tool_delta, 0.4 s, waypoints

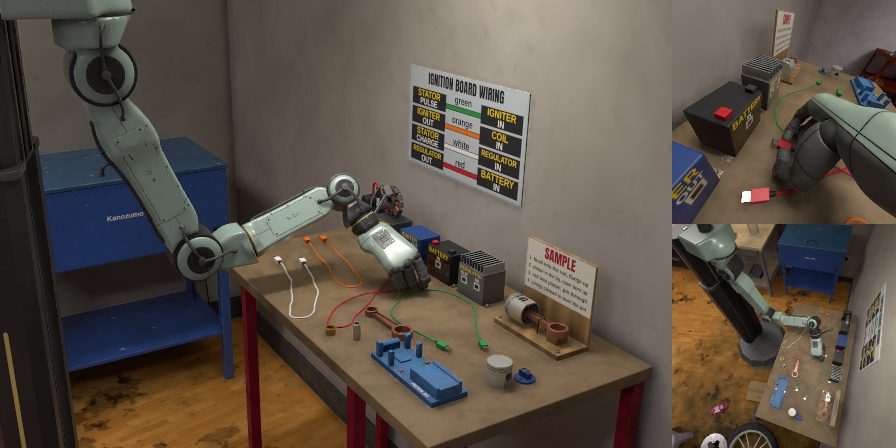R 171 736 1596, 37 91 18, 49 -2 -87, 2, tips 22 40 128, 25 69 131, 8 54 76, -13 51 67. Base. Camera 734, 0 35 94, 100 0 0

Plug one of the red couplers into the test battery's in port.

R500500500500500500503t500498499i499503499m500500500r500500500 B500500500
